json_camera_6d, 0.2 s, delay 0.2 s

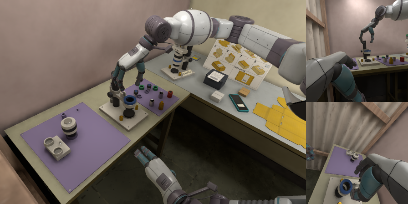R -102 -79 750, -13 74 66, -88 22 -43, 53, tips 21 21 153, 33 94 155, 9 93 155. L 9 235 659, -15 10 98, 71 70 4, 119, tips 21 14 152, 30 -130 154, 6 -130 154. Base. Camera 636, 13 -75 -65
{"right": {"position": [-0.102, -0.079, 0.750], "rotation": [0.460, 0.632, -0.624, -0.878, 0.219, -0.425], "gripper": 0.053, "thumb": [0.021, 0.021, 0.153], "index": [0.033, 0.094, 0.155], "middle": [0.009, 0.093, 0.155]}, "left": {"position": [0.009, 0.235, 0.659], "rotation": [0.686, -0.707, 0.174, 0.713, 0.701, 0.039], "gripper": 0.119, "thumb": [0.021, 0.014, 0.152], "index": [0.030, -0.130, 0.154], "middle": [0.006, -0.130, 0.154]}, "base": [0.000, 0.000, 0.000]}

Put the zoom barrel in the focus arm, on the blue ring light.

{"right": {"position": [-0.143, -0.145, 0.738], "rotation": [0.643, 0.571, -0.511, -0.754, 0.354, -0.554], "gripper": 0.046, "thumb": [0.021, 0.024, 0.153], "index": [0.034, 0.091, 0.155], "middle": [0.009, 0.090, 0.154]}, "left": {"position": [0.009, 0.235, 0.660], "rotation": [0.686, -0.707, 0.174, 0.713, 0.700, 0.038], "gripper": 0.119, "thumb": [0.021, 0.013, 0.152], "index": [0.030, -0.130, 0.154], "middle": [0.006, -0.130, 0.154]}, "base": [0.000, 0.000, 0.000]}
